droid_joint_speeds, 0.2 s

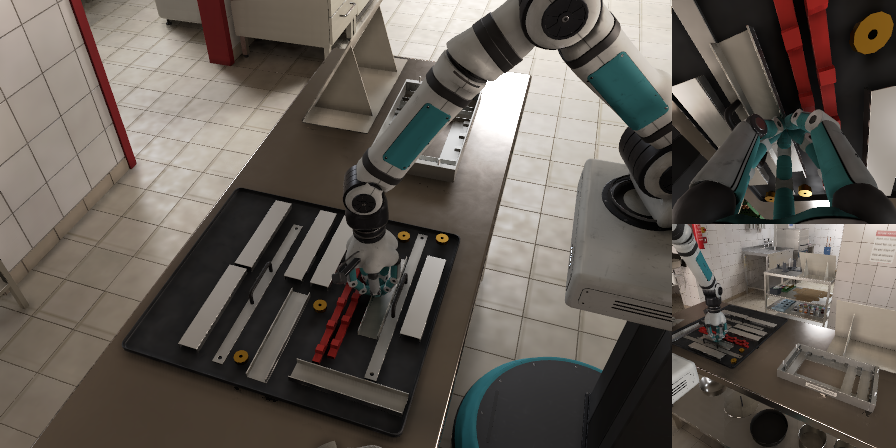R joints -21 36 111 3 39 90, 499 176 25, -10 0 -100, 31 -95 -3, 3, tips 0 -8 146, 12 -3 145, 8 9 145, -5 7 147, -9 -2 147. Torso joints 742. Base. Camera 278 907 933, 27 -67 -69, -94 -34 -4

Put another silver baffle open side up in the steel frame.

[0.01, -0.22, 0.02, -0.01, 0.20, 0.01, 1.00, 0.000, -0.015, 0.012, 0.024, -0.006, 0.017, 0.015, 0.021, 0.015, -0.009, 0.018, 0.019, -0.022, -0.011, 0.022, 0.000, 0.000, 0.000, 0.00]
